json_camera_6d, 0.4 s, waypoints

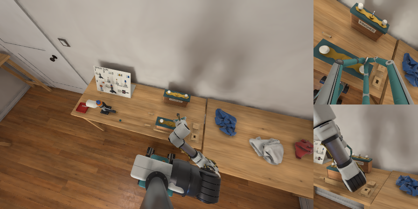R 201 134 1049, 14 -10 99, 97 23 -12, 0, tips 0 -8 199, 5 4 198, -4 4 199. Base. Camera 1244, 0 -45 -89
{"arm": {"position": [0.201, 0.134, 1.049], "rotation": [0.212, -0.969, -0.125, 0.967, 0.226, -0.118], "gripper": 0.000, "thumb": [0.000, -0.008, 0.199], "index": [0.005, 0.004, 0.198], "middle": [-0.004, 0.004, 0.199]}, "base": [0.000, 0.000, 0.000]}

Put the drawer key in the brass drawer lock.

{"arm": {"position": [0.131, 0.153, 1.073], "rotation": [0.214, -0.969, -0.124, 0.966, 0.229, -0.121], "gripper": 0.014, "thumb": [0.000, 0.009, 0.192], "index": [-0.013, -0.007, 0.190], "middle": [0.014, -0.009, 0.190]}, "base": [0.000, 0.000, 0.000]}
